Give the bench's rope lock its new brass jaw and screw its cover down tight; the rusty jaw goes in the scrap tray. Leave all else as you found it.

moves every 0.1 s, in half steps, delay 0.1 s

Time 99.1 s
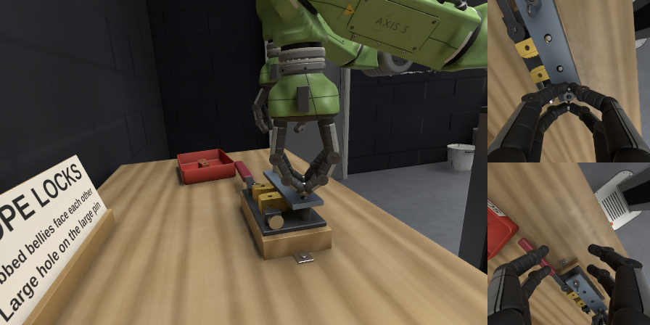C516 R518524401500600500591500460059t518462646i518538646m482538646r482462646e587489424 L517536339500600500595500468000t518507646i518494646m482494646r482506645e592492337

L502504500500588502500
L502504500500594502500
L500502500500598500500
L500504500498598500500
L500504500498592500500
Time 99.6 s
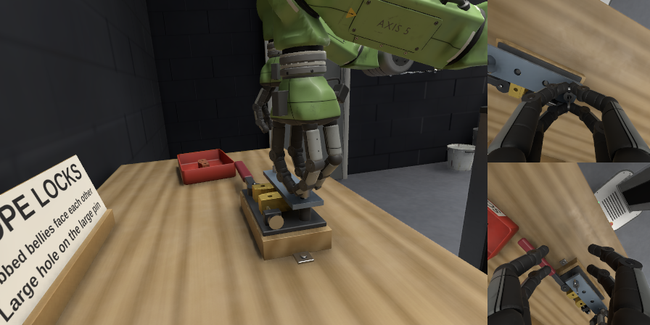C516 R518524401500600500591500460059t518462646i518538646m482538646r482462646e587489424 L517537339500600500539500408000t518506646i518494646m482494646r482507645e592490337

L500504500498578500500
L500504500500548500500
hold
hold
hold
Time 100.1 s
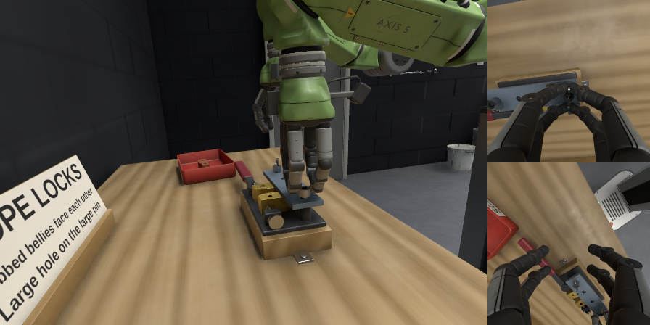C516 R518524401500600500591500460059t518462646i518538646m482538646r482462646e587489424 L517537339501600500502500400000t518506646i518494646m482494646r482507645e592490337

L500500500500500500500
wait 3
Lt500480489i500531482m500530481r500470481
Lt500496499i500506498m500506498r500494498
Lt500501500i500499500m500499500r500501500
Lt500501500
Lt500501499i500499499m500499499r500501499
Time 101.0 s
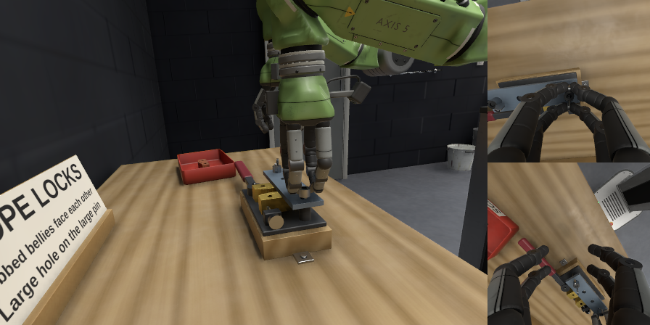C516 R518524401500600500591500460059t518462646i518538646m482538646r482462646e587489424 L517537339501600500502500400000t519508647i518492647m482492646r482508646e592489337

Lt500502499i500498499m500498499r500501499
Lt500508500i500491500m500492500r500507500
Lt500514500i500485500m500486500r500514500
Lt500516500i500483500m500483501r500517501
Lt500513500i500485500m500485501r500515501
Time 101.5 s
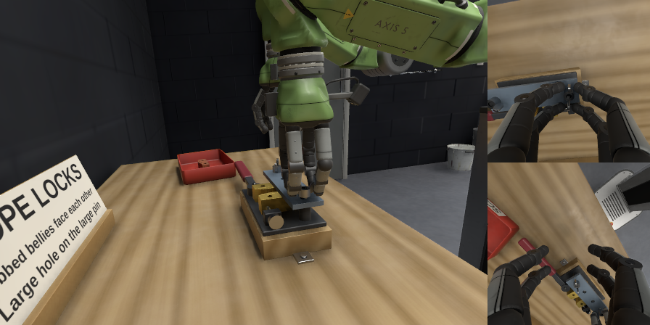C516 R518524401500600500591500460059t518462646i518538646m482538646r482462646e587489424 L517537339501600500502500400024t519520646i518481647m482481646r482518646e592490337

Li500491500
hold
L502498500
Lt500501500r500501500
L516496494
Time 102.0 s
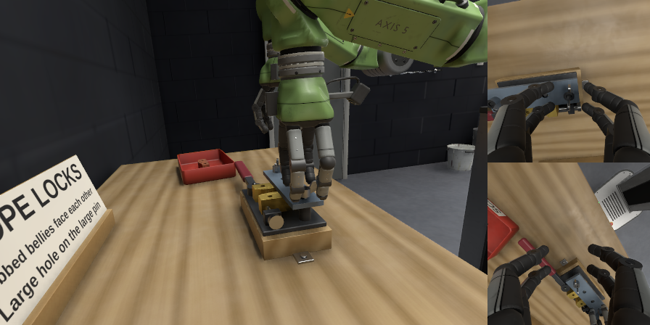C516 R518524401500600500591500460059t518462646i518538646m482538646r482462646e587489424 L517537339501600500502500400045t519530646i518469647m482470647r482530647e592490337

L552494478498498502500
L570494460498496502500
R506498500500500500500 L550496446500494500500
L508498444
L458500452500496498500
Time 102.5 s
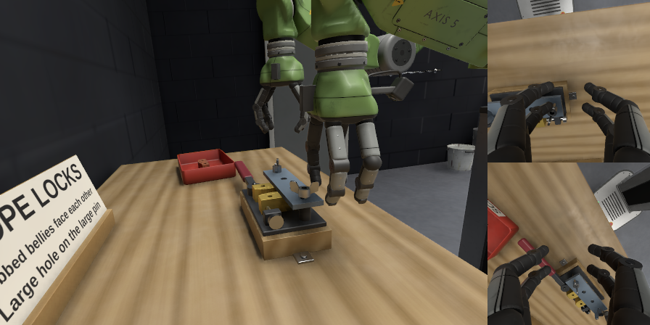C516 R519524401500600500591500460059t518462646i518538646m482538646r482462646e587488424 L527536330499600500505500400046t519531646i518469647m482466647r482530647e602493335

L424500470m500504499
L408500492498496500500m500505499
L420500522498496502500
L456498554500494502500m500500501
L502498570m500499500
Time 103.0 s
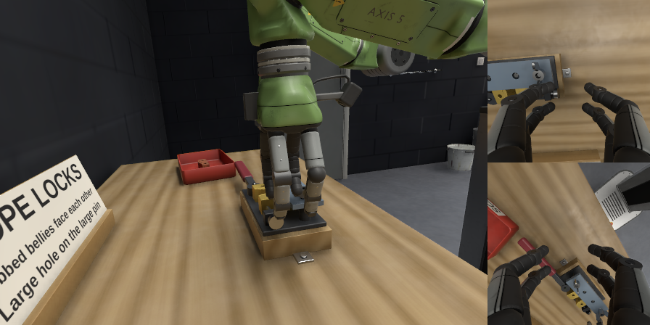C516 R518524401500600500591500460059t518462646i518538646m482538646r482462646e587489424 L508536329501600500509500400044t519531646i518472646m482470647r482531647e584485334

L550498564500496502500i500497501
L582498538500496502500
L596500500500496500500i500496501
L584500468500496500500i500499500
L552500448500496498500
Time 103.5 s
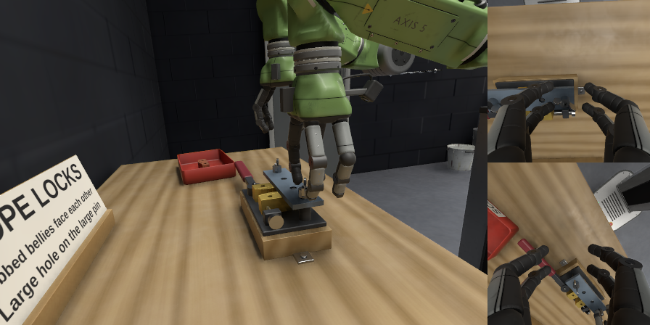C516 R519524401500600500591500460059t518462646i518538646m482538646r482462646e587488424 L525536335499600500513500401047t519531646i518468647m482468647r482531647e601493336

L510502444500496498500
L462500448500496498500i500501500m500503500
L428500462500496500500m500505500
L410498486500496500500
L420500516500496500500
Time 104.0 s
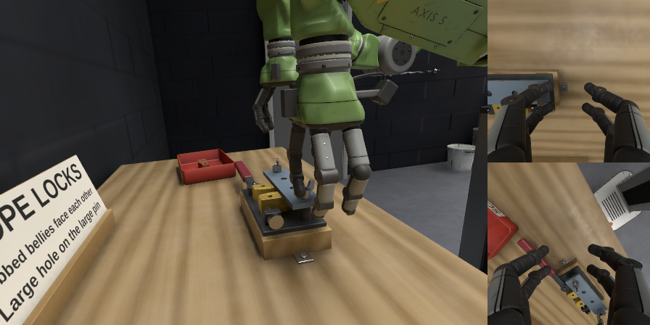C516 R518524401500600500591500459059t518462646i518538646m482538646r482462646e587489424 L518536325500600500516500401046t519531646i518469647m482469647r482531647e595491332

L450498548498496502500m500499500
L494498568498496502500i500498500m500499500
L544498566500496502500
L578498544500496502500i500496500
L596500510500496500500i500496500
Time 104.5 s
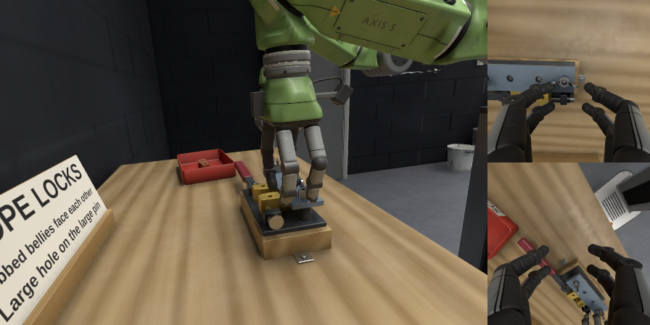C516 R518524401500600500591500460059t518462646i518538646m482538646r482462646e587489424 L516537338500600500519500402046t519531646i518469647m482470647r482531647e593490337

L586498476500496500500i500499500
L556500452502496500500
L514502444500496498500i500501500
L466502444500496498500
L430500456500496498500m500504499
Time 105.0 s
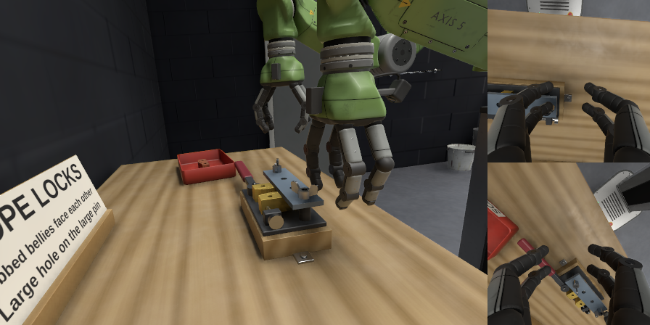C516 R519524401500600500591500459059t518462646i518538646m482538646r482462646e587488424 L526537328500600500523500403047t519531646i518469647m482466647r482531647e600493334

L412498478500496500500m500505499
L418498508498496500500
L446498544498496502500m500500501
L488498568500496502500
L540500570500496502500m500499500
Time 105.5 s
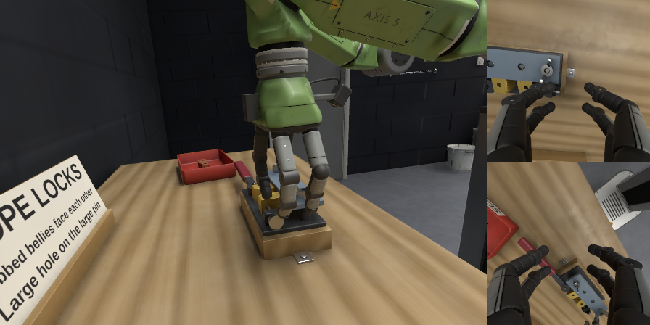C516 R518524401500600500591500460059t518462646i518538646m482538646r482462646e587489424 L509537332501600500526500403044t519531646i518471646m482470647r482531647e586487335

L576498550500496502500i500497501
L596498518500496500500i500496501
L588498484500496500500i500499500
L560500458500496500500
L520502444500496498500m500501500
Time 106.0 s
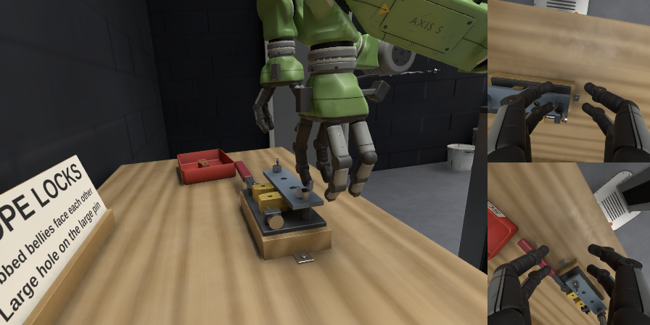C516 R519524401500600500591500460059t518462646i518538646m482538646r482462646e587488424 L529537334499600500530500404047t519531646i518468647m482467647r482531647e603494336

L472502442500496498500m500503500
L448500452500496498500
L464498472m500505500
hold
L502498502m500501500
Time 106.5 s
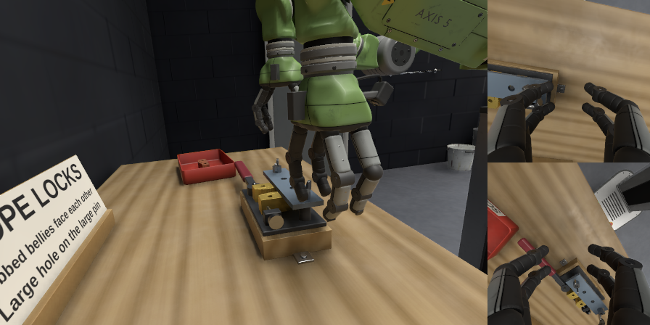C516 R518525401500600500591500460059t518462646i518538646m482538646r482462646e587489424 L521537325501600500532500405047t519531646i518469647m482470647r482531647e596492332

Lm500499500
hold
hold
hold
hold
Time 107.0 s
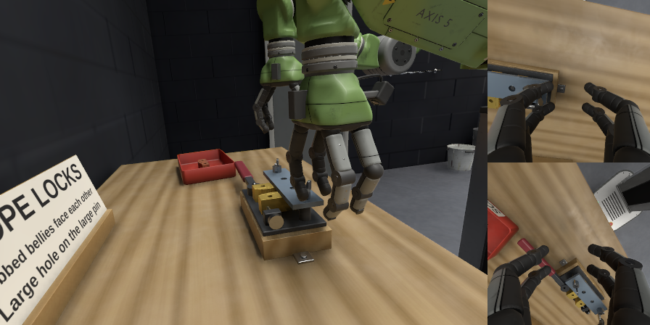C516 R518524401500600500591500460059t518462646i518538646m482538646r482462646e587489424 L522537325500600500532500405047t519531646i518469647m482469647r482531647e596492333

L500500500
hold
hold
L466498500500498502500
L432498498
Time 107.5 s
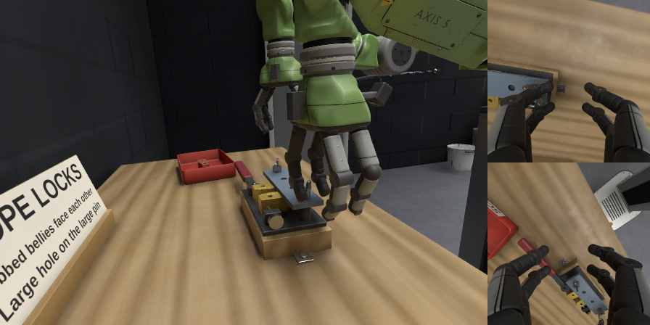C516 R519524401500600500591500460059t518462646i518538646m482538646r482462646e587489424 L519537325500600500532500405047t519531646i518469647m482469647r482531647e594491332

L438498502500498500500
L470496508i500499500
L494482508
L506468512i500495501
L526476542i500497501
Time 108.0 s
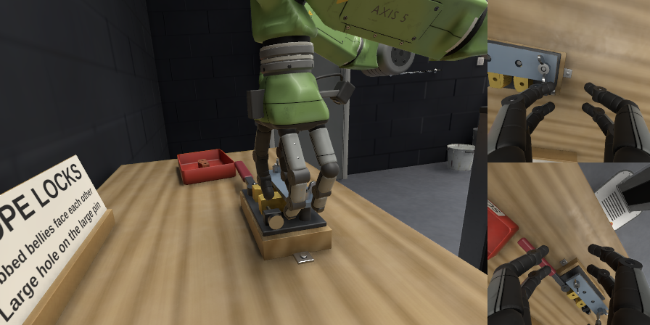C516 R518524401500600500591500460059t518462646i518538646m482538646r482462646e587489424 L511534326500600500533500406046t519531646i518470646m482469647r482531647e586487333

L540496572i500499500
L536520566
L520532540
L508524516
L502508504
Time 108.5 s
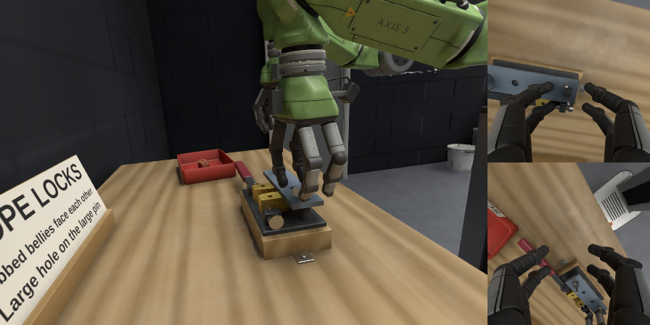C516 R518524401500600500591500460059t518462646i518538646m482538646r482462646e587488424 L517537339500600499533499406046t519531646i518469647m482469647r482531647e592491337

hold
hold
hold
hold
hold
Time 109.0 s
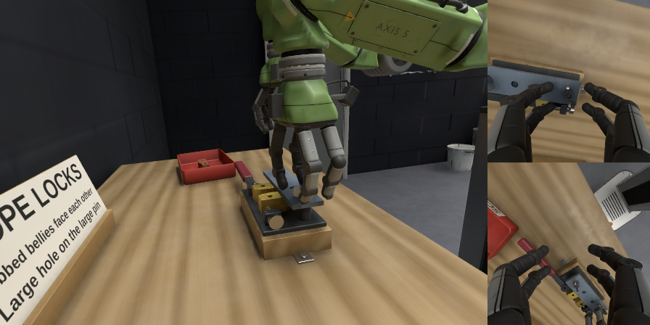C516 R518524401500600500591500460059t518462646i518538646m482538646r482462646e587488424 L517538339500600500533500406046t519531646i518469647m482469647r482531647e593491337

hold
hold
hold
R502498500 L504498500
hold
hold
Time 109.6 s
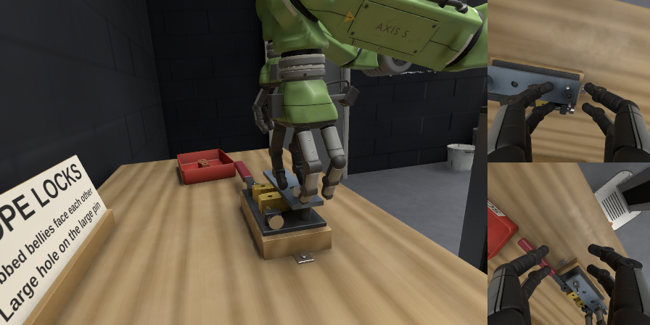C516 R518524401500600500591500460059t518462646i518538646m482538646r482462646e587488424 L517538339500600500533500406046t519531646i518469647m482469647r482531647e593491337

L504498500500488500500t500496500i500505500m500505500r500495500
L504498500500478500500
L504498500500482500500t500496500i500505500m500505500r500495500
Lt500496500i500505500m500505500r500495500
L502500500t500496500i500505500m500505500r500495500
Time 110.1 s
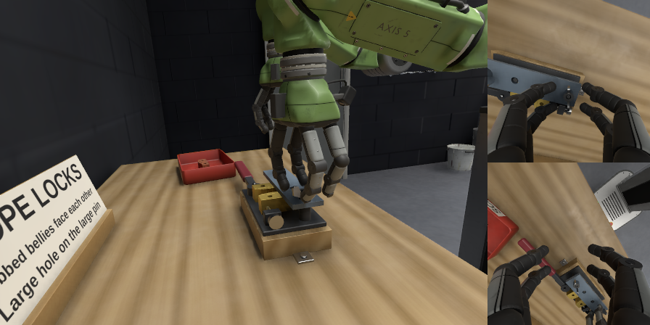C516 R518524401500600500591500460059t518462646i518538646m482538646r482462646e587488424 L518538339500600500543500410037t519527646i518474646m482474647r482525647e593492337

Lt500496500i500505500m500505500r500495500
Lt500496500i500505500m500505500r500495500
Lt500496500i500505500m500505500r500495500
Lt500496500i500505500m500505500r500495500
Lt500496500i500505500m500505500r500495500
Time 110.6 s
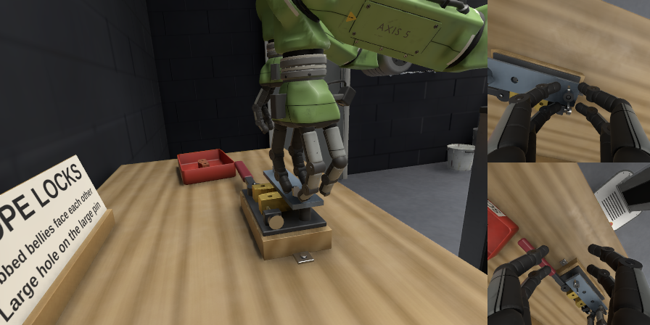C516 R518524401500600500591500460059t518462646i518538646m482538646r482462646e587488424 L517538339500600500543500410023t519520646i518481646m482482647r482518647e593492337

Lt500496500i500505500m500505500r500495500
L502498500t500496500i500505500m500505500r500495500
Lt500496500i500505500m500505500r500495500
Lt500496500i500505500m500506500r500495500
Lt500496501i500505500m500506500r500495500
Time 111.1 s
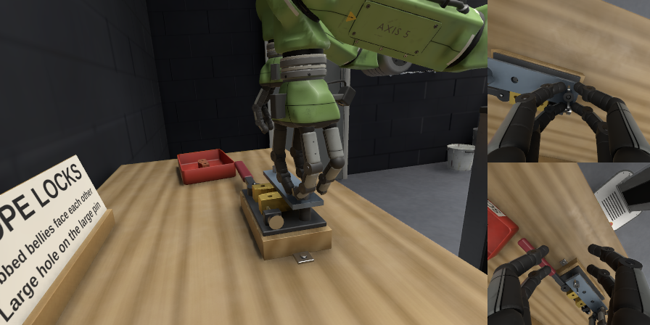C516 R518524401500600500591500460059t518462646i518538646m482538646r482462646e587488424 L517538339500600500543500410009t519513646i518489647m482489647r482511647e593492337

Lt500496501i500505500m500506500r500495500
Lt500495500i500503500m500501499r500499500
Lt500494500i500500499m500500499
L502500500500504500500t500493497i500512495m500514494r500487494
L502500500500508500500t500480488i500531482m500533481r500468481
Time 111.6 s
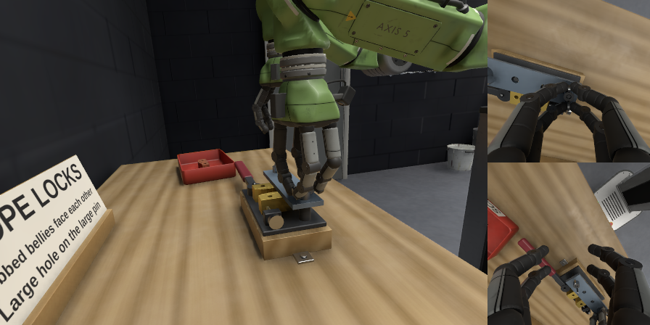C516 R518524401500600500591500460059t518462646i518538646m482538646r482462646e587488424 L517538339500600500543500410001t519508648i518491647m482491647r482509647e593492337

L502498500500510500500t500470479i500544466m500545465r500456466
L502498500500512500500t500468476i500546461m500546460r500453460
L502496500500516502500t500469477m500546461
L502496500500518502500
L502496500500518500500
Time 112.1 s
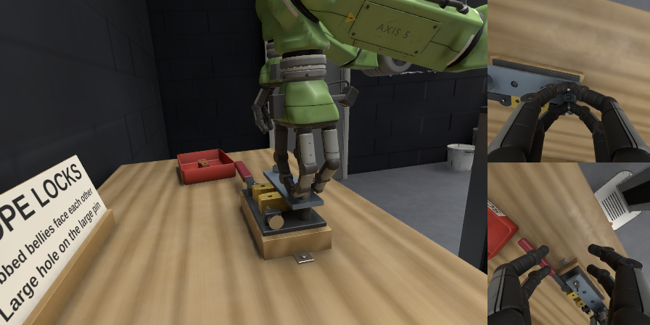C516 R518524401500600500591500460059t518462646i518538646m482538646r482462646e587488424 L517538339500600500534500406000t519506646i518493646m482494646r482507647e593492337

L502496500500518500500t499470478
L502496500500516500500
L502496500500514500500
L502496500500510500500
L502496500500508500500
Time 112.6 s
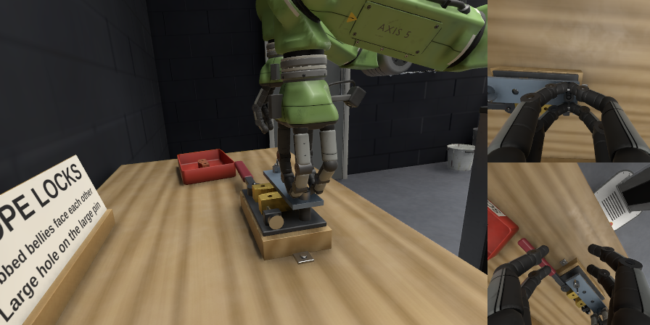C516 R518524401500600500591500460059t518462646i518538646m482538646r482462646e587488424 L517538339500600500519500402000t518506646i518493646m482494646r482507647e593491337

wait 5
L502494500
hold
hold
L502494500500534500500
L502494500500566500500
